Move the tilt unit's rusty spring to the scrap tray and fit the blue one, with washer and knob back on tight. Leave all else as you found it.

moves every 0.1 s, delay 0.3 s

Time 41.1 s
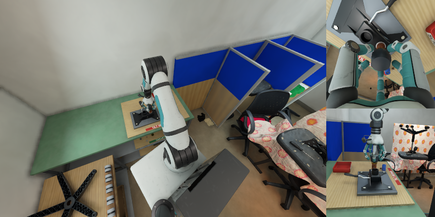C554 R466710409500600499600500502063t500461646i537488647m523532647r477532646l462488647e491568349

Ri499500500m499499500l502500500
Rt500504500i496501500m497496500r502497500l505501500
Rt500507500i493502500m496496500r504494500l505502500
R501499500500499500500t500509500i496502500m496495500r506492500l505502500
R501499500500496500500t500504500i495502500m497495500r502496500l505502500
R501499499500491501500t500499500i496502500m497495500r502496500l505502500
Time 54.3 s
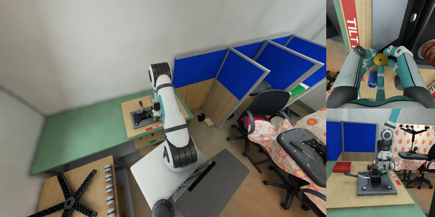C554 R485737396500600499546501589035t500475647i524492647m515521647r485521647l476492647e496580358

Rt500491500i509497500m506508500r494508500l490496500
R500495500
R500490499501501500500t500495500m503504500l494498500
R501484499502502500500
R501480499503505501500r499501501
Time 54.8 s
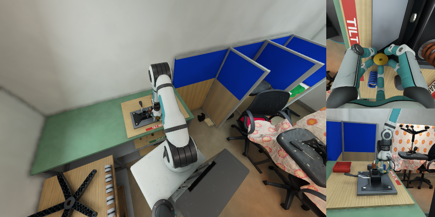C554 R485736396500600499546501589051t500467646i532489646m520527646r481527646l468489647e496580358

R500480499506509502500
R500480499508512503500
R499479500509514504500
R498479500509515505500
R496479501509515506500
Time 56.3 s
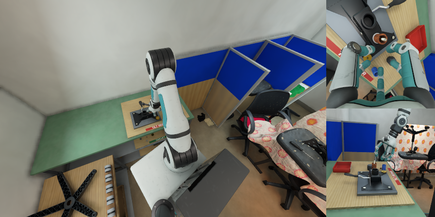C554 R475708403485589544592496540055t500465646i534489646m521528646r479529647l466489647e497557342

R487506508506511513500
R494513504506510512500
R499519500505508510500
R501524499503505506500
R501525500
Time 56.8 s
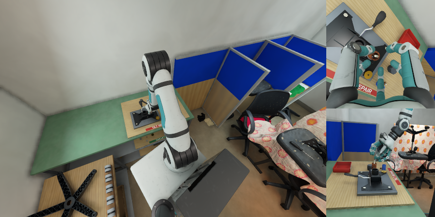C554 R466709409476577559597515520055t500465646i534489646m521528646r479529647l466489647e492564346

R501519499
R501511499
R501505499
hold
hold
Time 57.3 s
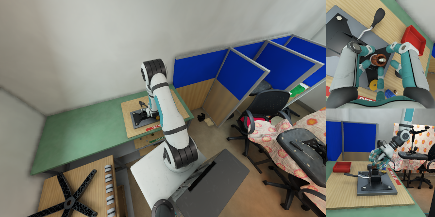C554 R466720408474573563597522514055t500465646i534489646m521528646r479529647l466489647e489574353

hold
hold
hold
R502499500
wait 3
Rt500502501i498501501m499498501r502497500l503501500
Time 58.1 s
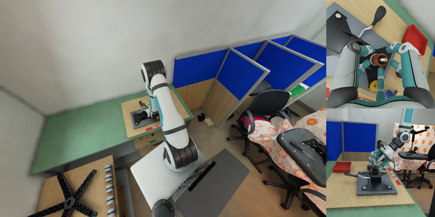C554 R467721409474573563597521515055t500465646i534489646m521528646r479529647l466489647e489575353

Rt500506501i494502501m496495501r504494500l507502500
Rt500509500i491503500m495493500r506491500l510503500
Rt500511500i489504500m493491500r507490500l511504500
Rt500511500i489504500m493491500r507490500l511504500
Rt500508500i498501499m495493500r501498499l502501499
Rt500502498i492503495m498497497r504494496l507503496
Rt500506494i484505491m495492493r509487491l514505492
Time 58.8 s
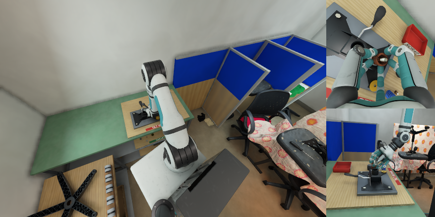C554 R467721409474573563597521515033t500477647i527491649m514519647r485521648l475491648e489575353

Rt500510492i479506488m491487489r512482488l519507489
Rt500510494i480506490m492488492r511483489
R500497501500500500500m493490494r510483490
R499494502499500500500i483504492r509484491l517508491
R499490503497500499500r508484491
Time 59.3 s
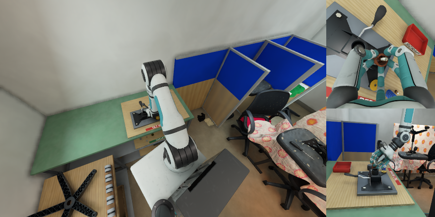C554 R467721408474574563597521514029t500478645i524493646m512517644r487520646l477491646e489575353

R499485503494500497500i484503492
R499481503490500496500
R500479501486500495500i486502493r506486492l515509491
R501472500486500495500
R501463500489500495500
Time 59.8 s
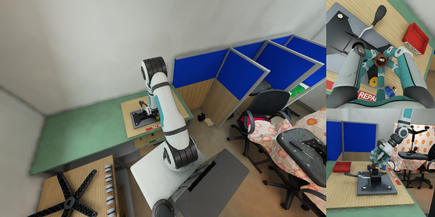C554 R466716409478581554598518512027t500478645i522494645m511517644r488519645l478491646e491567348

R503465511493501497500
R507478530497503499500
R511492545499505500500t500510495i486501493m495490494r505485492
R512501551500505500500
R512505551500505500500
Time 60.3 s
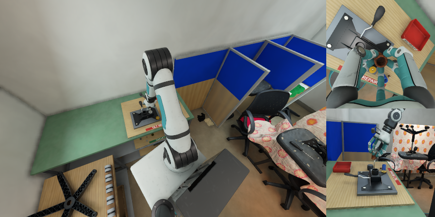C554 R468701415485590540599513507027t500478645i522494645m512517644r488519645l478492646e496557342

R513507551500505500500
R512509550501505500500
R512512550501504500500i486500494m495490495r505485493l515510491
R512514549501504500500
R511515548501503501500
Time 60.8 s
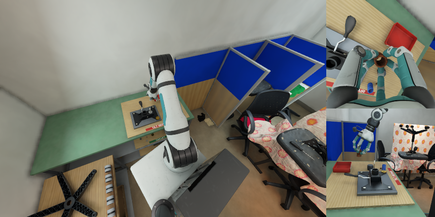C554 R474704443489591540599513498027t500478645i522493645m512517644r488519645l478492646e498570353

R510517547501503501500
R510520545501503500500
R509522539501503500500m495491495r504484492l516509490
R507522530501502500500
R504518521
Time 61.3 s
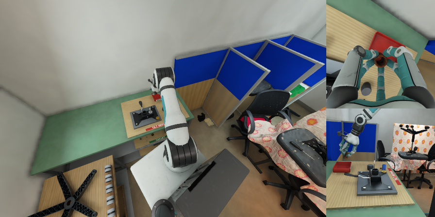C554 R479714470491591541599513492027t500478645i522493645m512517644r488519645l478492646e501595365

R502512511
R501506504
R501502501
hold
hold
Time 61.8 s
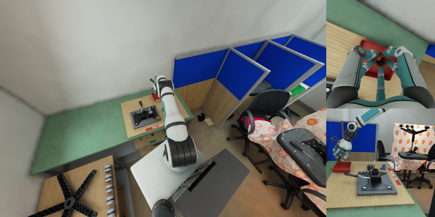C554 R481723481492591541599513490027t500478645i522493645m512517644r488518645l478492646e502614368

hold
Rt500511495m495491496r503484492l516510490
hold
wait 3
R499498498
hold
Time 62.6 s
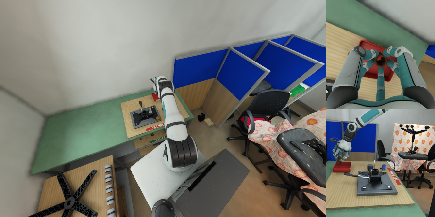C554 R482724481492591542599514490027t500478645i522493646m512517645r487518645l479493645e502615368

hold
R501498499500501500500
hold
R500499499
R499502498
R499506497499499500500
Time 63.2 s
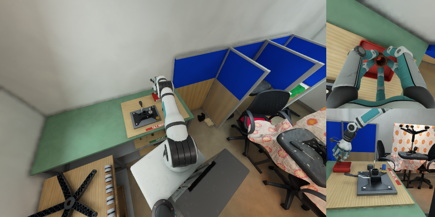C554 R482723481492591542598513489027t500478645i522493646m512517645r487518645l479493645e502615368

R499513497498499500500
R499518498498500499500
R499518498t500512494i487500494m495492495r502484493l517509490
R500514498500500500500
R500510498
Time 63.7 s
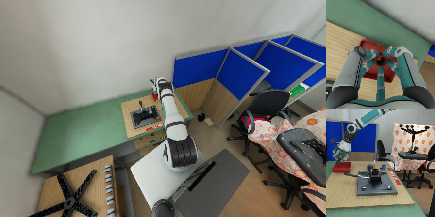C554 R481728481492591540599513490027t500478645i522493646m512517645r487518645l479493645e502622368

R501507499
R500503499
R500500499
hold
hold
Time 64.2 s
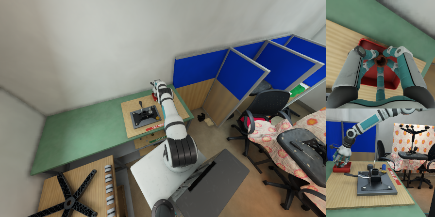C554 R481735480493592539599512489027t500478645i522493646m512517645r487518645l479493645e502629368

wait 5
Rt500507497i492499497m498495498r502492497l510505495
Rt500501500i499500500m500499500r500499500l501500500
Rt500499500i501500500m500501500r499500500l499500500
Rr499500500
Rt500499499i500500499m500501499r499500499l499500499
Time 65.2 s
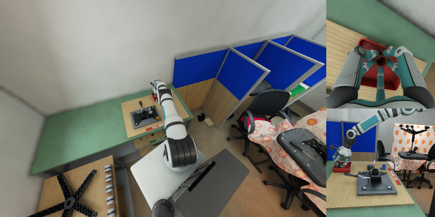C554 R481735481493592539599512489028t500478645i523493646m513517645r487518646l479492646e502629368

R500499498i500499500m501501500r499501500
Rt500496500i504498500m503503500r497503500l496499500
Rt500490501i509496500m506507501r493509500l491498501
R501494499m506508501r494508500l491498501
R501488499t500494501i506498501r496505501
R500479498i502500501
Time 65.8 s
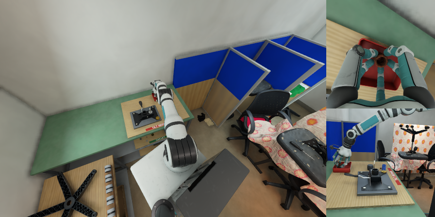C554 R481736480493592539599512489036t500474645i526491646m515520645r485521646l475491645e502629368

R501473496501500500500t500499501m501502501r499501501
R503475489502500501500
R506481480503500501500t500499500
R508484476503501500500
R510487470503501500500
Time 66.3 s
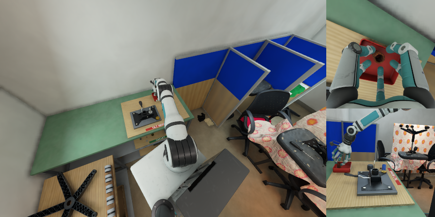C554 R481726480492591540599513490053t500466647i533489647m520528646r479528647l467489646e502613368

R512491462504501501500
R514493456504501501500
R515495452504501501500
R516498450505501501500
R516499449505501501500
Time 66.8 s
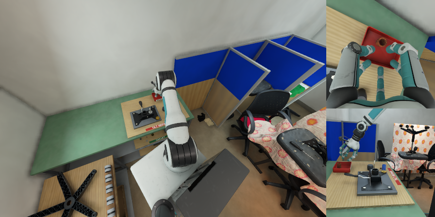C554 R486720463492588547598515489054t500465647i533489647m520528647r479528647l467489646e504588363

R516500448505501501500
R517501449505502501500
R517502449505502500500
R516503449505502500500
R516505450505502501500
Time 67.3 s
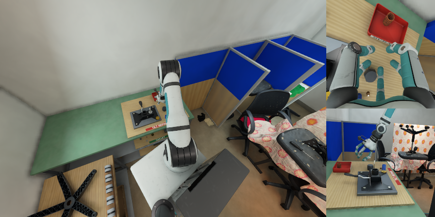C554 R495718437491582556598518489054t500465647i533489647m520528647r479528647l467489646e507574357

R516505452505502501500
R514506455505502500500
R512506463504502500500
R509506472503502500500
R506505482502501500500
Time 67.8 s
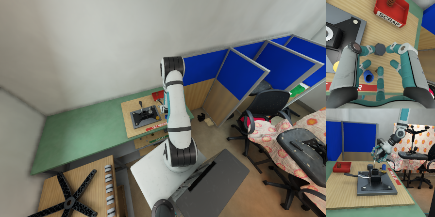C554 R504721410493576564597521487054t500465647i533489647m520528647r479528647l467489646e510572357

R503503490
hold
R501499498
R501499499
hold
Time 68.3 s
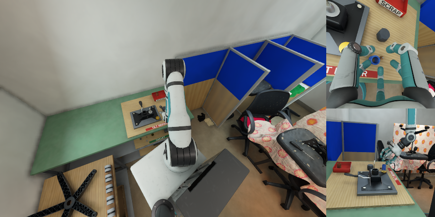C554 R507723399494573568597521486054t500465647i533489647m520528647r479528647l467489646e511575359

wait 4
R501500500
hold
R500499499
hold
Ri501500500m501501500r500501500l499500500
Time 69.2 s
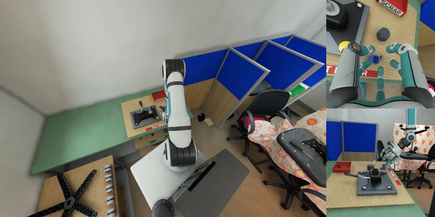C554 R508723399494574568597521486054t500465647i533489647m520528647r479528647l467489646e511576359

R501502500
R501506500
R501512499
R501518499
R500521500
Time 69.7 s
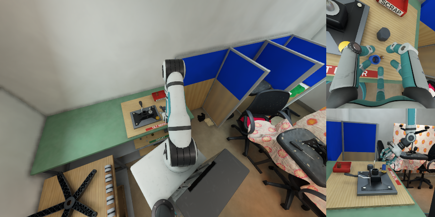C554 R508725399494574567597521486055t500465647i534489647m521529647r479529647l466489646e511577360

R500520499
R501514499
R501509499
R500504499
R500501499
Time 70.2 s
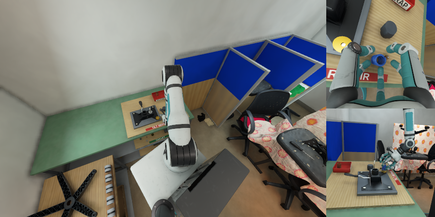C554 R508735399494574567597521486055t500465647i534489647m521529647r479529647l466489646e511587364

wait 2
Rt500501500i498500500m499498500r501498500l501500500
Rt500504500i495501500m497496500r503496500l504501500
Rt500508500i492502500m495493500r505493500l507502500
Rt500510500i490503500m494491500r506491500l510503500
Rt500511500i489504500m493491500r507491500l511504500
Rt500511500m493490500r505493500l511504500
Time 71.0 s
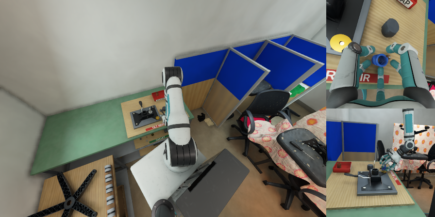C554 R508736399494574567597521486050t500467647i531490647m520527647r481527647l468490646e511589365

Rt500501499i494502497m498497498r503496497l503501498
Rt500504496i486504492m495493494r507489493l510503494
Rt500509493i480506488m491488490r510483489l516505489
Rt500510494i480507489m491488491r510483489l517506490
Rt500508496i487505493m494491494r507487492l513507492
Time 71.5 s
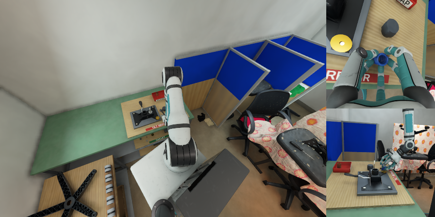C554 R508736399494574567597521486032t500477647i526491649m513518647r486522648l475492648e511589365

R500496499t500505498i491503496m497494497r505490495l509506495
R501492499
R501484499t500505497
R500476499r504490495
R499466500498500500500
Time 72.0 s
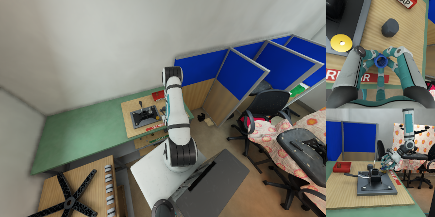C554 R508735399494574567597521486028t500478645i522493646m512517645r487519646l478491645e511587364

R497459501495499500500t500506497m496493496r505489494l509506495
R490455503493498499500t500507497i489504495m495491495r506488494l511507494
R482456504493496499500t500509496i487504494m494490494r506486493l513507493
R472461506493494499500i486504493m493489494r507485492
R466467509493492499500
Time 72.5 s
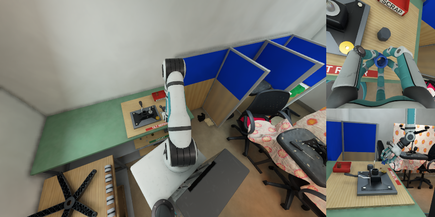C554 R506719399494577564597520485028t500478645i522492646m512517645r487519646l478492645e510566352

R460475511493491499500l513508493
R457482512493491499500
R457488512493491499500t500508496i489504495m495491495r505487493l512507493
R458494511494491499500t500509495i487504493m494489494r506485492l513508492
R464498509495492499500t500506497i491503496m497493496r504489494l509507494
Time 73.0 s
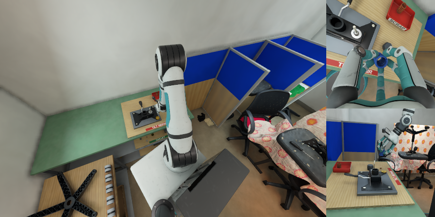C554 R488701404488585551599516496027t500478645i521492645m512517645r487519646l478492645e503552338

R471500507496494499500i492502497m497494497r503489495l509507495
R481501504497497499500
R488502502498498499500
Rm497493497
R498500499
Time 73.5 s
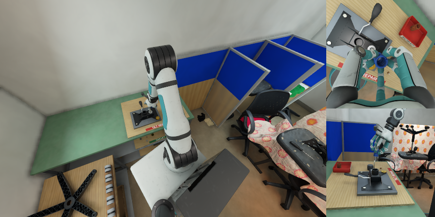C554 R468699409484590540599514508028t500478645i522492646m512517645r487519646l478492645e496554338

R500499499501500501500
hold
hold
R501504499
R501510499
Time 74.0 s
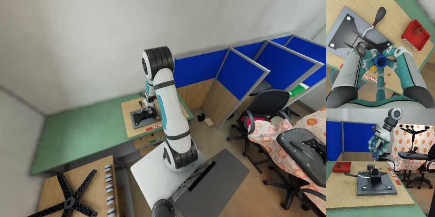C554 R466700409484590540599513510028t500478645i522492646m513517645r487519646l478492645e495555338

R501519499
R501526499
R501529500
R501528499500500500500
R502522499
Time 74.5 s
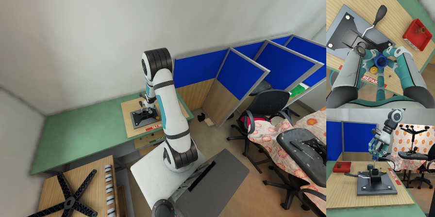C554 R466708409484590539599514510028t500478645i522492646m513517645r487519646l478492645e493560343

R501515499
R501511499
R501508499
R501504499
hold
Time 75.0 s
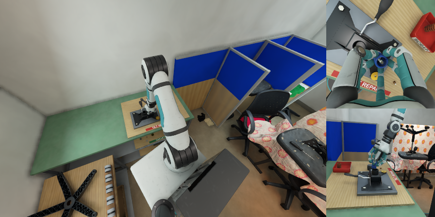C554 R466720409484591539599513510028t500478645i522492646m513517645r487519646l478492645e491569349

hold
Rt500504498i494502497m497495497r502491496l507504497
Rt500501499i498501499m499498499r501497499l502501499
Rt500499500i501500500m501500500r500501500l499500500
Rm501501500
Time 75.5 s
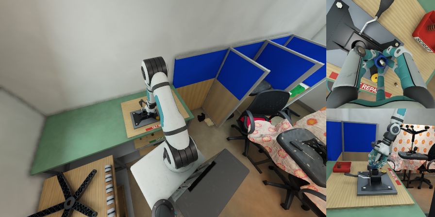C554 R466721409484591539599513510028t500478645i522492646m513517645r487519646l478492645e491570350

Ri501500500r499500500
Rt500499500m501501500r499500500l499500500
Rt500497500i503499500m502502500r498502500l497499500
Rt500492501i507498500m505506501r495506500l493498500
R501495500i507498500m505507501l493498501
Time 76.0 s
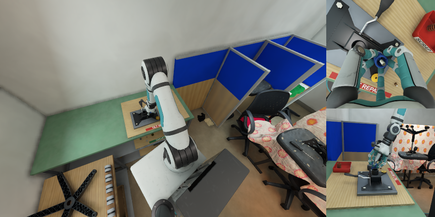C554 R466721409484591539599513510032t500476645i524492646m514519645r486521646l476492645e491570350

R501490500t500494501l495499501
R501482499500499499500
R501476499499498498500m501502500
R500476500499493496500i501500500r499501500
R501481499498488494500
